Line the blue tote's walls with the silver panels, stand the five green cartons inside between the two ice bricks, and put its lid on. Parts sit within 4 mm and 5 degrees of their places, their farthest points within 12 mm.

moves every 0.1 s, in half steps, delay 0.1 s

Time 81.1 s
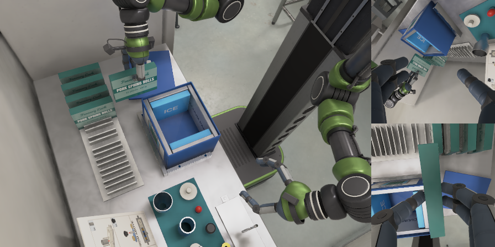C563 R478680377484599499457494590019t500482644i512518646m488518646e542660438 L559679300442556559453536419075t500546646i512455647m488455647e619666362

R617502427
R617502427498500498500
R615500428
R612500432497500496500
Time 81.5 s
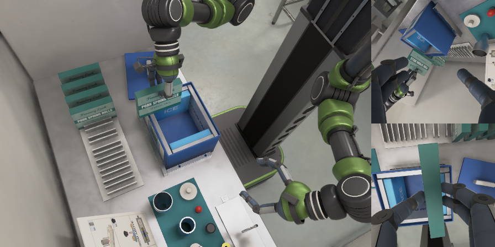C563 R498680365485599498457495590019t500482644i512518646m488518646e551663438 L559679300442556559453536419075t500546646i512455647m488455647e619666362

R604500437
R584500450496500499500
R562500463
R536500481
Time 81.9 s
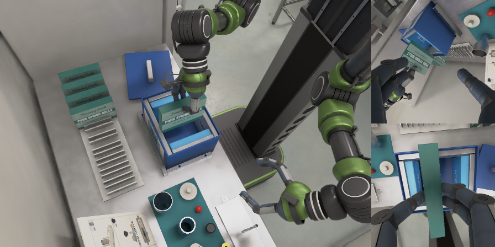C563 R514681354486599497457497590019t500482644i512518646m488518646e556663437 L559679300442556559453536419075t500546646i512455647m488455647e619666362

hold
hold
hold
hold
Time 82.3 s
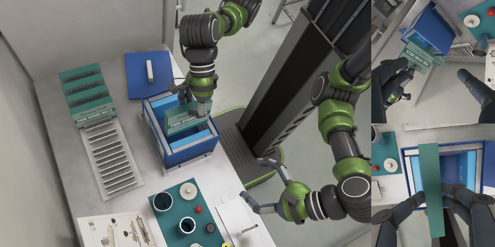C563 R517681352486599496457497590019t500482644i512518646m488518646e558663437 L559679300442556559453536419075t500546646i512455647m488455647e619666362

hold
R501496504
hold
hold
